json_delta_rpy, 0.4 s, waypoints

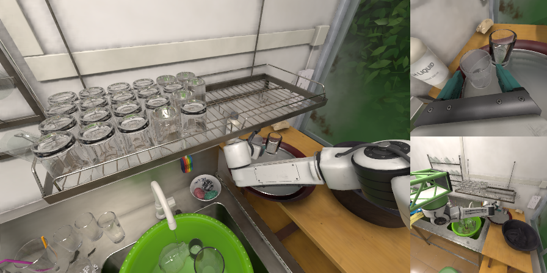R 1024 -175 513, 59 -65 -49, -74 -68 1, 76. Base. Head -15 38. Camera 526 172 1010, 76 -21 -62, -26 -97 0

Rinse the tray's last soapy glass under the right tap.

{"arm": {"position": {"x": 11.4, "y": -11.8, "z": -9.8}, "rotation": {"roll": 0.0, "pitch": -0.1, "yaw": 0.1}}, "base": {"forward": 0.0, "left": 0.1, "turn_left": 0.0}}
